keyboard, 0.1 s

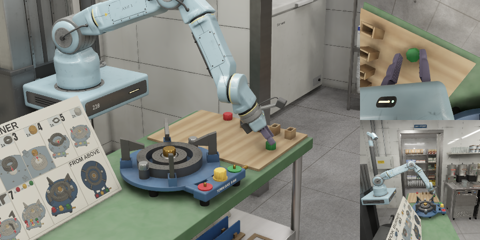R 235 702 1593, 56 83 -3, -5 0 -100, 38. Base. Camera 746, -1 37 93, 100 4 0

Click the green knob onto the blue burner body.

> f5
